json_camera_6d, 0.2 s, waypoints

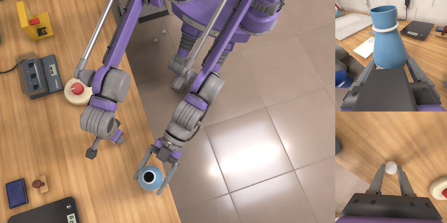R -175 88 935, 1 27 96, -85 -50 15, 35. L -58 216 834, -48 86 20, -85 -51 15, 71. Camera 1851, -1 -27 -96
{"right": {"position": [-0.175, 0.088, 0.935], "rotation": [-0.522, 0.823, -0.225, -0.853, -0.501, 0.146], "gripper": 0.035}, "left": {"position": [-0.058, 0.216, 0.834], "rotation": [-0.233, 0.100, -0.967, -0.848, -0.509, 0.151], "gripper": 0.071}}

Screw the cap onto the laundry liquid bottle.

{"right": {"position": [-0.174, 0.073, 0.892], "rotation": [-0.523, 0.822, -0.225, -0.852, -0.502, 0.146], "gripper": 0.000}, "left": {"position": [-0.067, 0.189, 0.833], "rotation": [-0.241, 0.092, -0.966, -0.828, -0.539, 0.155], "gripper": 0.061}}
